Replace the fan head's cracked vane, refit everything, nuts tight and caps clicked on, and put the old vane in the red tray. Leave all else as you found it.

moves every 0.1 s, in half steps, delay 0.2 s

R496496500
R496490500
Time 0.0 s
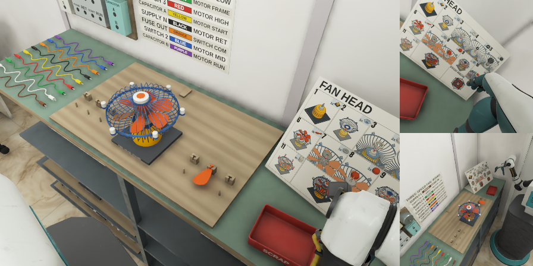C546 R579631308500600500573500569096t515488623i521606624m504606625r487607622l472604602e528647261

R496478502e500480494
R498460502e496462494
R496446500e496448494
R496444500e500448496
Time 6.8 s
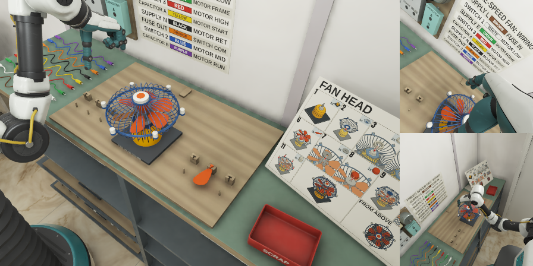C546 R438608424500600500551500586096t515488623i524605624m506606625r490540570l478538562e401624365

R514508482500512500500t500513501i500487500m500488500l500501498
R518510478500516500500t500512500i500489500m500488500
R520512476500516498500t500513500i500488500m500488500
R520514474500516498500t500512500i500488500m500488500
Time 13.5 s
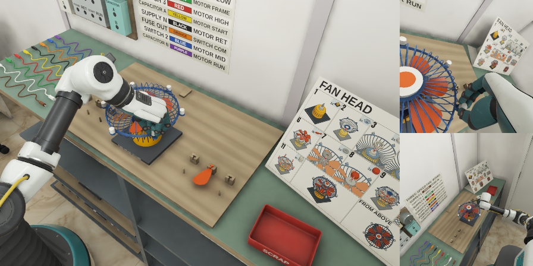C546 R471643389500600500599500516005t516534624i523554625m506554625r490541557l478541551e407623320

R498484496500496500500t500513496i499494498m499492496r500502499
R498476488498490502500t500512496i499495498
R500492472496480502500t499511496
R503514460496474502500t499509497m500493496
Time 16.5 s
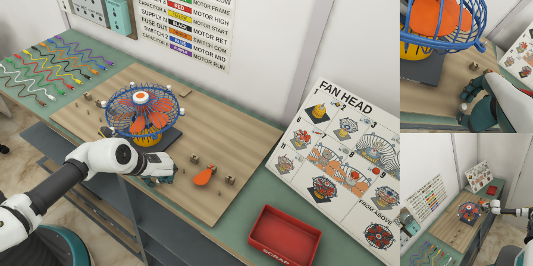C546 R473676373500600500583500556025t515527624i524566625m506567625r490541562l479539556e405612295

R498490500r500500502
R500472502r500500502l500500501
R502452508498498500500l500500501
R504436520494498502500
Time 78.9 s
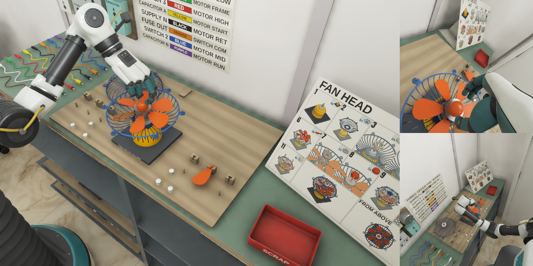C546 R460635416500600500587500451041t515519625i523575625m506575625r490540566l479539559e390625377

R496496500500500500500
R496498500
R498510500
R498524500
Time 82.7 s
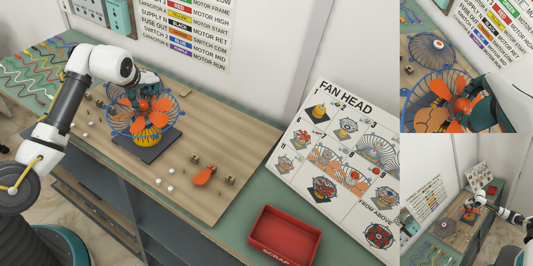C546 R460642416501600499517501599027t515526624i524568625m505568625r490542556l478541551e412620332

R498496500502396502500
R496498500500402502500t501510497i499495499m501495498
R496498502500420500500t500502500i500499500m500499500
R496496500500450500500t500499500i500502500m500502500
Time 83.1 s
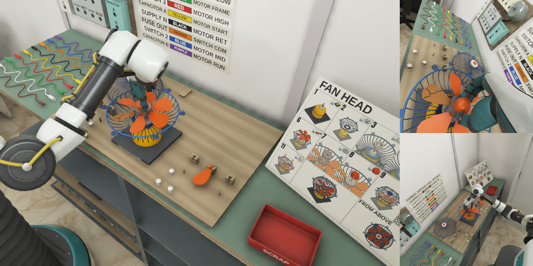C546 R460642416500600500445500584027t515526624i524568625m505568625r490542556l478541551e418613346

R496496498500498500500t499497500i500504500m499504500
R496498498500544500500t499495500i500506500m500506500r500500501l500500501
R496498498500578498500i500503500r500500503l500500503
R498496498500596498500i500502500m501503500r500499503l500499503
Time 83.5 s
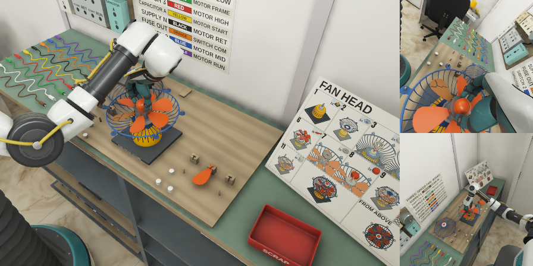C546 R460642416500600500440500580035t515522625i524572625m505571625r490542556l478541551e418612348

R498496498500602500500t500499500m501501500r500498507l501498505
R496496502502602500500l500499503
R496496504502602498500r500500504l500500503
R496496502500602498500r500500502l500500502
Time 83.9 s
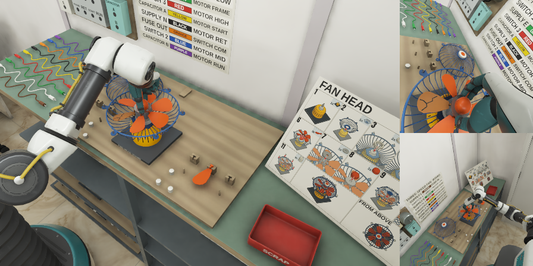C546 R460642415500600499508501600039t515519625i524574625m506574625r490540563l479540556e414619332

R498498502500602500500r500500502
R498498502500604500500
R498498500498606498500l500500501
R498498500498610498500
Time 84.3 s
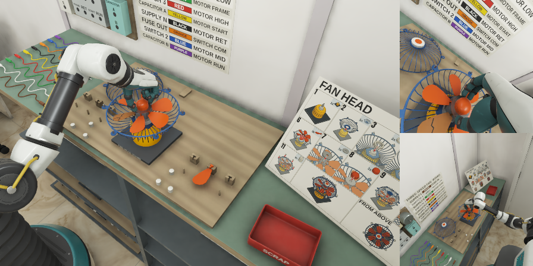C546 R460642416499600501574500567039t515519625i524574625m506574625r490540565l478540558e400630341

R496496502498612500500t500506499i500496500m500495500l501499501
R496496502496612500500
R496498500496602500500t500505500i500496500
R496496500496580500500t500503500i500496500m500495500
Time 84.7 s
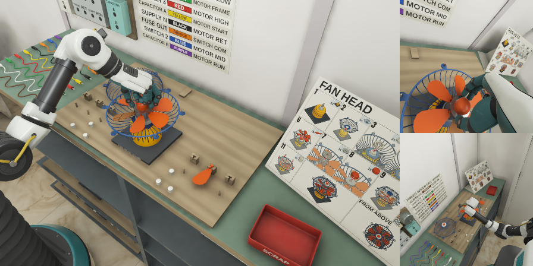C546 R460642416500600501600501491032t515523624i524571625m506570625r490540566l479539559e388632365

R498496500498542500500t500498500i500496500m501500500
R498496500498494500500t501502500i499500500m500499500
R496496498498448500500t501509498i499498499m500497498r500500499l500500499
R496496498500412500500t502516497i499496499m499493498r500500497l500500497
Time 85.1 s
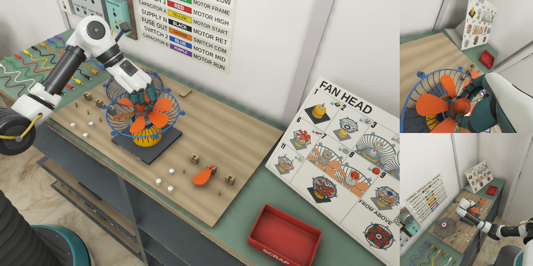C546 R460642416500600500592500460031t515523624i524568625m507569625r490540566l479539559e388629373

R496496498500392500500t501517495i499493498m500492497l501500497
R498496500500388500500t500516496i499492499r500500497
R498496500500388500500t499516496i499491498m500492497r500500497l501501497
R498496500502392500500
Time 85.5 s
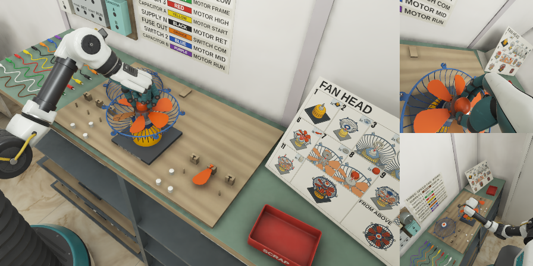C546 R459642416500600499595501531027t517526624i523568625m506568625r490540563l479539556e392633355

R498496500502396500500t498516496i500492498r500500497
R496496500502396500500m500492498r500500497l500500498
R496496500502396502500
R496496500500398502500
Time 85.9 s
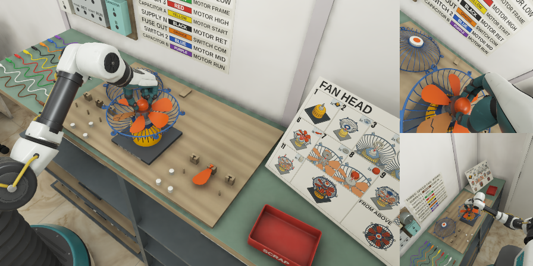C546 R460642416501600499545500589027t515526624i524568625m506568625r490540560l479540554e407625334

R498496502500398502500r500501498l500501499
R498496502502398502500
R498496500502398502500t501515496i499493498
R498496500502410500500t500507499i499497500m500496499
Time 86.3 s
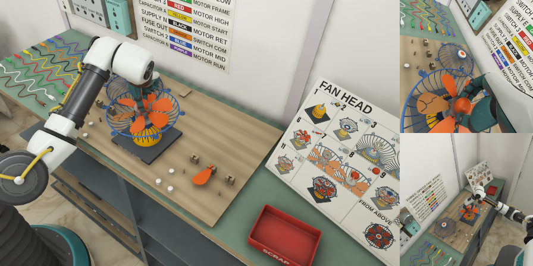C546 R460642416500600499472501596027t514526624i524568625m506568625r491541557l479541552e417616338

R496496500500428500500t500499500i500501500m500501500r500499501l500499501
R496496500500468500500t500498500i500503500m500503500
R496498500500516500500t499496500i500505500m500505500
R496498498500560500500
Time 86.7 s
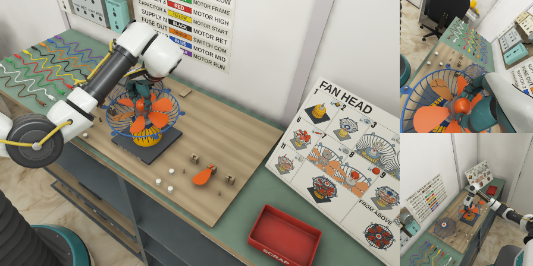C546 R460642416500600500430500571031t515523625i524569625m506569625r491540558l478540552e419610353

R496496498500586500500m500503500
R498496498500598500500t500498500r500500501l501500501
R498496500500602498500t501499500r500500503l500500503
R496496502500602498500t501499500i500501500r500500504
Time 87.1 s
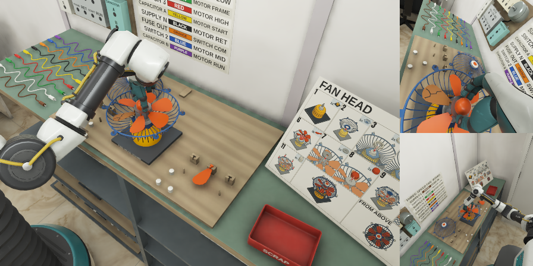C546 R460642416500600499479501598037t514521624i524573625m506574625r491540558l479540553e416616337

R494496504502602498500r500499503
R498496502502602498500r499501504l500500502
R498498500500602500500r499501504
R498498502498602500500l500500502
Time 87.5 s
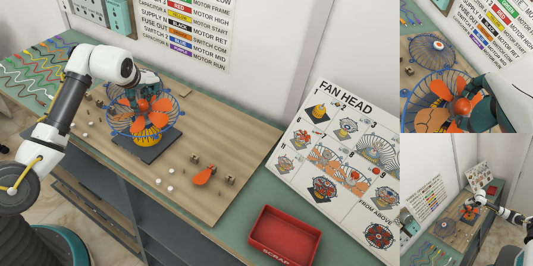C546 R459642416500600501552500586039t515520624i524574625m506574625r490539563l478540556e406626334

R498498502498606500500r500500502
R498498500498610500500t500504500i500496500m500496500l501499503
R498498500496612500500t500505500i500495500m500495500
R496496502496612500500t500505500i500495500m500495500
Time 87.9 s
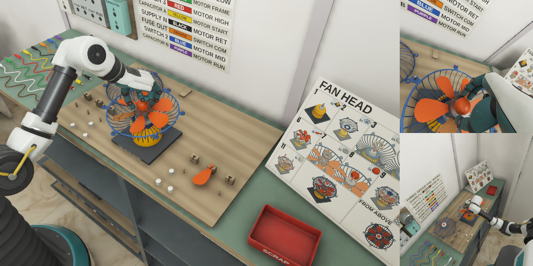C546 R460642416499600502597500524037t515521624i524573625m506573625r490540566l478539558e392633355

R496496502496594498500t500505500i500495500m500495500
R496496500496568498500t500499500i500495500m500495500
R496496498498522500500t501505499i499498499m500498499l500500499
R496496498498474500500t502512497i499496499m500495498r500500497l500500498
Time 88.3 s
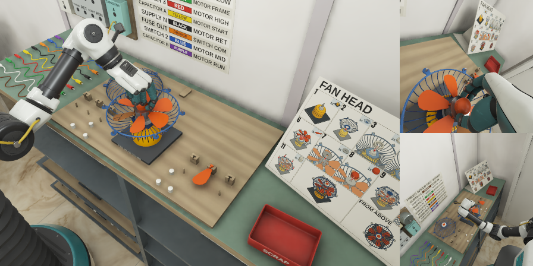C546 R460642416500600500590500457029t514524625i524568626m506568626r490540566l479539560e387628373

R496496498500432500500t503519495i498493498m500493497l501500497
R496496500500402500500t501518495r500500497
R498496500500388500500t500518495i499491498m500492497r500500497l501501497
R498494500500388500500t500517496r500500497
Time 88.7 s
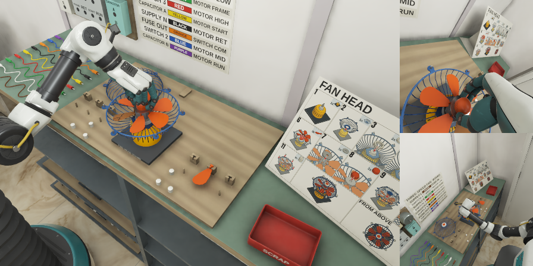C546 R459642416500600500600500498027t516526624i524568625m506568625r490540563l479539557e388632363

R498494500500390500500r500500497l500500498
R498494500500394500500t499517496r500500497l500500498
R496496500502394500500
R496496500502396500500r500501497l500501498
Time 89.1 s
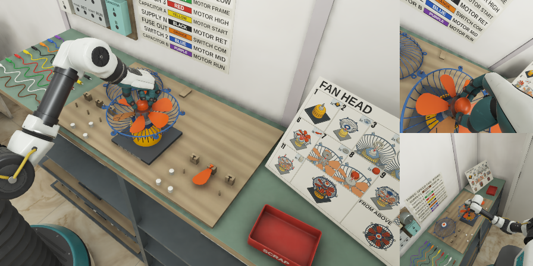C546 R460642416500600499571501571027t516526624i524568625m506568625r490540560l479539554e401630341

R496496500502398502500
R498496500502398502500
R498496500502398502500r500501499l500501499
R498496500500398502500
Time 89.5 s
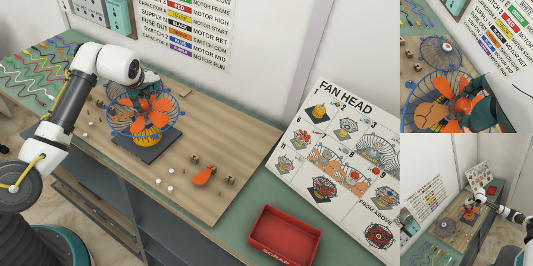C546 R459642416500600499502501600026t514526624i524567625m506568625r490541558l479540552e414618333

R498496502500400500500t501512497i499493498m500493498
R496496502502416500500t500504499i500498499m500498499
R496494500502436500500t500499500i500501500m500501500r500499500l500499501
R496494500500464500500t500498500i500504500m500504500
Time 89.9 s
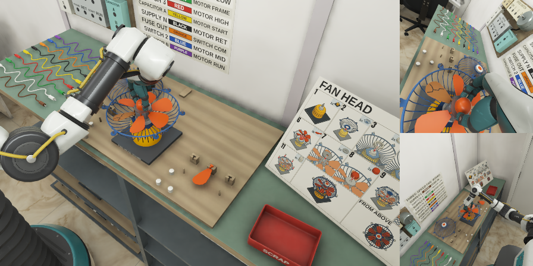C546 R460642416500600500437500578027t515525624i524567625m506568625r490541557l478541552e418612349

Rt500496500i500506500m500506500
Rt499495500r500500503l500500502
Ri499503500r500500504l500500503
R498498498500504500500t500498500r499501505
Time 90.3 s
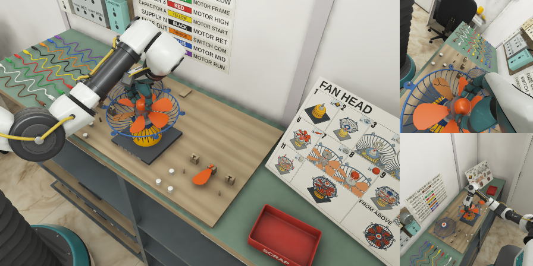C546 R459642416500600500425500567037t515521625i525573625m506573625r490540558l478540553e419610355

R498498498500522500500r500500505
R498496498500548500500t500501500r500500504l500500502
R498496498500574500500r500499503
R496496498500592500500r500500502
